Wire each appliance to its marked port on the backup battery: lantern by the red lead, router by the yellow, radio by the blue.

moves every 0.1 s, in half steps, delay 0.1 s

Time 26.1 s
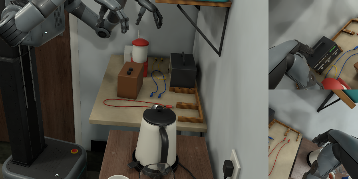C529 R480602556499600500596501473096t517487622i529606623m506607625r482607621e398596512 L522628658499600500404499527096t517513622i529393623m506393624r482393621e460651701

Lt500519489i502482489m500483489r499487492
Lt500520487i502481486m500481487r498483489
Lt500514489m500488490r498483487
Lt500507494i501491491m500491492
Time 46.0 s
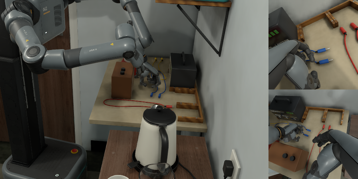C529 R498647569458565563584554500096t517487622i529606623m506607624r482607621e414626523 L527696608488597478402485490012t517474608i526434609m506456575r487460567e481593682

L503506492500498500500
L502506494
L502506494
L503506492
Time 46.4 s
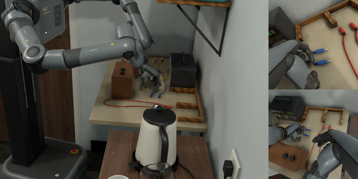C529 R498647569458565563584554500096t517487622i529606623m506607624r482607621e414626523 L527698607488597478402485489012t517474608i526434609m506456575r487460567e481595680

L503508492498498500500
L502508494
L502508496
L502508496
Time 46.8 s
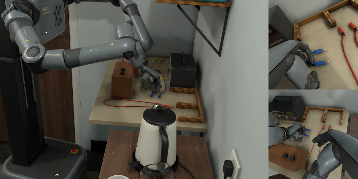C529 R498647569458565563584554500096t517487622i529606623m506607624r482607621e414626523 L528699605488597478402485488012t517474608i526434609m506456575r487460567e481597679

L500508496
L500508496
L502510498500498500500
L500510500
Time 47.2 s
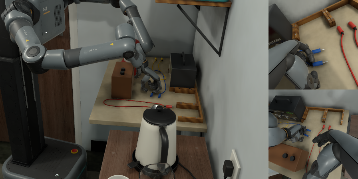C529 R498647569458565563584554500096t517487622i529606623m506607624r482607621e414626523 L528701604488597478402485488012t517474608i526434609m506456575r487460567e480599677

L498512500
L498514500
L500500500500500500500
L496498502i500498502
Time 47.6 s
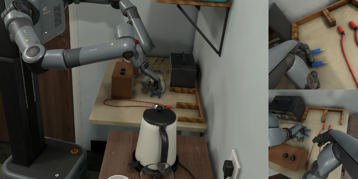C529 R498647569458565563584554500096t517487622i529606623m506607624r482607621e414626523 L529702604489597477402486487011t517474608i526435607m506456575r487460567e480600677

hold
hold
L500498500i500501500
Li500501500
